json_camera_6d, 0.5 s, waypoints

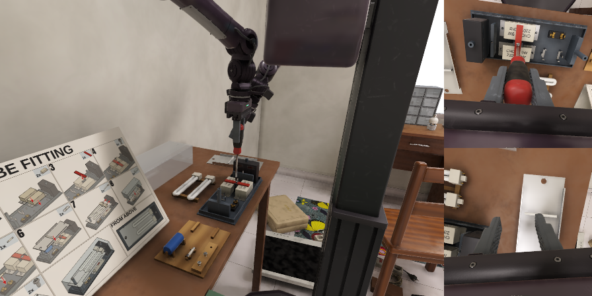R 45 -60 1027, -43 82 38, 15 -34 93, 46. L 53 -35 815, -2 94 35, -37 32 -87, 29. Base. Camera 454, 2 -94 -35
{"right": {"position": [0.045, -0.060, 1.027], "rotation": [-0.889, -0.458, -0.023, 0.153, -0.343, 0.927], "gripper": 0.046}, "left": {"position": [0.053, -0.035, 0.815], "rotation": [0.927, 0.149, -0.343, -0.373, 0.318, -0.871], "gripper": 0.029}, "base": [0.000, 0.000, 0.000]}

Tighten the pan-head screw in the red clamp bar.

{"right": {"position": [0.045, -0.060, 1.027], "rotation": [-0.889, -0.458, -0.022, 0.153, -0.343, 0.927], "gripper": 0.046}, "left": {"position": [0.053, -0.039, 0.814], "rotation": [0.931, 0.151, -0.331, -0.363, 0.320, -0.875], "gripper": 0.020}, "base": [0.000, 0.000, 0.000]}
